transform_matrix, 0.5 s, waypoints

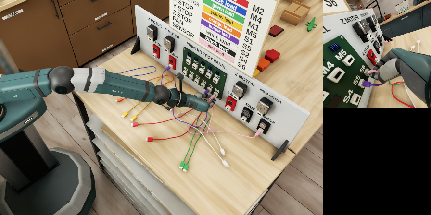R 592 716 77, -3 91 -42, 99 -2 -12, 1, tips 15 35 124, 16 56 125, 7 45 63. Base. Camera 1023 33 1009, -45 42 -78, 69 73 -1
matrix: 0.116 0.993 -0.029 0.592 0.420 -0.022 0.907 0.716 0.900 -0.117 -0.419 0.077; gripper: 0.001; thumb: 0.015 0.035 0.124; index: 0.016 0.056 0.125; middle: 0.007 0.045 0.063
base: 0.000 0.000 0.000

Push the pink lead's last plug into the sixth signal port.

matrix: 0.139 0.990 -0.038 0.590 0.419 -0.024 0.908 0.722 0.897 -0.142 -0.418 0.077; gripper: 0.000; thumb: 0.021 0.060 0.114; index: 0.021 0.031 0.113; middle: 0.007 0.045 0.062
base: 0.000 0.000 -0.001
